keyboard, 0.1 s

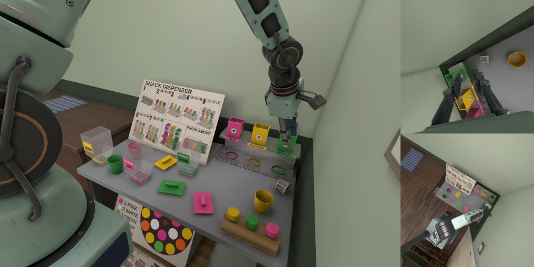R 293 280 535, 42 86 28, -52 48 -71, 35. Base. Camera 506, 2 48 88, 100 -5 0

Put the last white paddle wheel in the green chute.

> f20 w1 k3 e2 j1 z25
